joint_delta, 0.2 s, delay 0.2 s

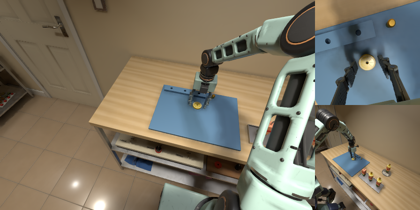R joints 12 45 31 97 -31 47 32, 545 94 36, 0 0 -100, 3 -100 0, 62. Torso joints 389. Base. Camera -7 156 659, 60 18 -78, 28 -96 0

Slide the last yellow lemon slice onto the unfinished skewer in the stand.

R500500500500500501500481 B500500500
